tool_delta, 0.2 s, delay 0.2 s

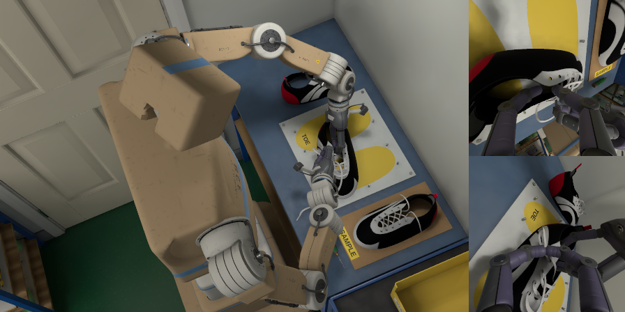R 70 1589 721, 6 55 83, 49 -74 46, 0, tips 0 -8 130, 0 4 131. L 114 1591 740, -3 89 -45, 20 -44 -88, 15, tips 0 16 146, 0 -16 146. Base. Camera 1660, -11 90 41, 99 12 0

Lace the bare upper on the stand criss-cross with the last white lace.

R500500500500500500500t500506496i500490494 L499514511492499496501t500500500i500500500 B500500500
